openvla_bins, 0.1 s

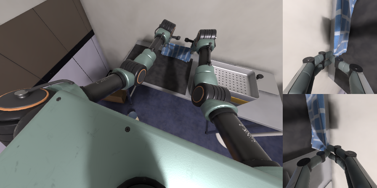R 379 -342 688, 26 -26 93, 26 -91 -32, 0, tips 0 -8 144, 12 1 146, -12 2 146. L 198 -408 721, 26 -26 93, -26 91 33, 0, tips 0 8 144, 12 0 145, -12 -2 145. Base. Camera 1427, 0 -45 -89

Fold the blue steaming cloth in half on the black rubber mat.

124 140 129 116 124 132 0 128 128 128 128 128 128 128 128 128 125 140 128 115 123 131 0 128 128 128 128 128 128 128 128 128 128 128 128
